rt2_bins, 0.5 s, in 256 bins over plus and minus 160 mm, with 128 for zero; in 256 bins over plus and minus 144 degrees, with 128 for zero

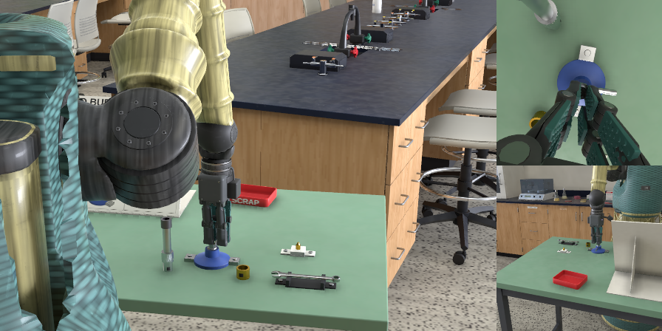R 602 -301 924, 0 0 -100, 95 -30 0, 9. Camera -848 -328 1575, 95 -3 -32, -3 -100 0

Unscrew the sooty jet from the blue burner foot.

0 136 130 128 128 128 176 241
